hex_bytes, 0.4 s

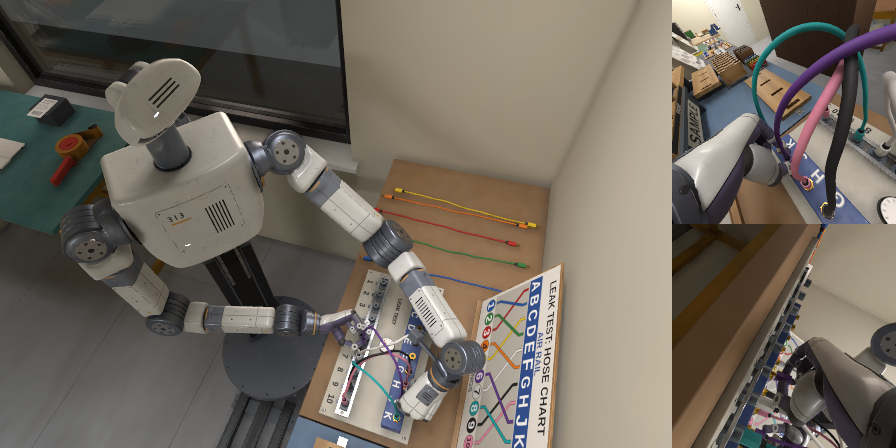R -11 1155 436, 73 26 -63, 66 -1 75, 1, tips 18 35 106, 19 57 107, 7 45 62, -11 43 55, -22 42 50. L 68 1118 282, -25 94 21, 60 -2 80, 2, tips 14 -34 124, 16 -56 126, 6 -45 63, -10 -43 56, -22 -42 51. Base. Camera 1203, -7 81 58, 100 8 0

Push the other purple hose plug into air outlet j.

800800800800800800FFF8008008008008008008008008008008008008008008007ED806831800800800FFF800800800800800800800800800800800800800800800800800800
